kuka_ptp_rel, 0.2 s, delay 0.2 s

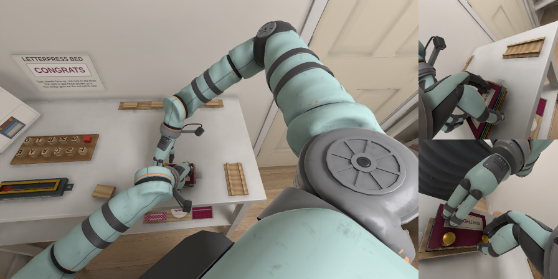R joints 86 59 -113 98 -48 41 79, 406 -168 866, 1 0 -100, -27 96 -1, 21, tips 13 22 104, 17 56 105, 3 56 105. L joints 49 4 -68 97 47 -81 53, 321 -175 862, 2 -1 -100, -49 87 -2, 52, tips 13 -7 104, 18 -71 105, 3 -72 105. Torso joints 292. Base. Head -40 49. Camera 90 -53 1414, 45 -42 -79, -64 -77 5

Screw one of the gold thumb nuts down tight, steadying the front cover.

R: PTP_REL {A1 2.80, A2 -7.49, A3 -2.39, A4 -6.18, A5 -8.06, A6 14.97, A7 -21.00}
R: GRIP(21.7)
L: PTP_REL {A1 0.01, A2 -0.06, A3 -0.02, A4 -0.05, A5 -0.01, A6 -0.02, A7 0.02}
L: GRIP(52.8)
